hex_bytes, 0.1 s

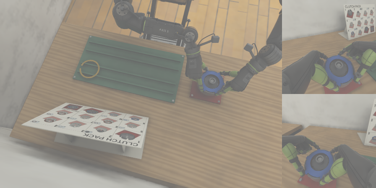R 270 814 327, 56 81 -18, -30 -1 -95, 67, tips 13 -9 124, 13 102 124, 6 45 64, -10 43 57, -22 41 52. L 337 814 305, -53 83 17, 31 1 95, 67, tips 14 9 124, 14 -100 125, 6 -44 65, -10 -42 58, -22 -41 53. Base. Camera 881, -3 95 30, 100 3 0

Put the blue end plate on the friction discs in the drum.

7F48028098008008007598008008008008008008008008008008008008008008007FB7FF80D80080080075E800800800800800800800800800800800800800800800800800800
